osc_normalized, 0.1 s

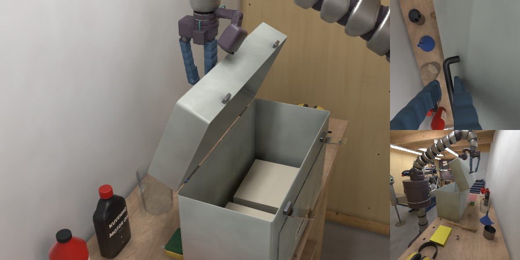R 686 92 472, 3 -2 -100, -100 3 -3, 31. Camera 173 1185 1061, 39 -76 -52, -90 -43 -5

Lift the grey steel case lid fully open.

[0.002, -0.003, 0.101, 0.006, -0.038, -0.007, 0.47]
